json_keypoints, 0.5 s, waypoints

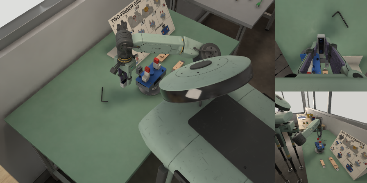R 565 -51 139, 0 1 -100, 99 14 0, 22. Base. Camera -106 454 1173, 45 -39 -80, -65 -76 0
{"arm": {"points": [564.9, -51.2, 259.5, 544.0, -53.5, 139.5, 585.2, -47.7, 139.4]}, "base": [0.0, 0.0, 0.000]}

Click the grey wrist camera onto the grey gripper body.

{"arm": {"points": [607.5, -158.7, 267.6, 593.3, -162.1, 147.6, 622.0, -156.5, 147.6]}, "base": [0.0, -0.2, 0.000]}
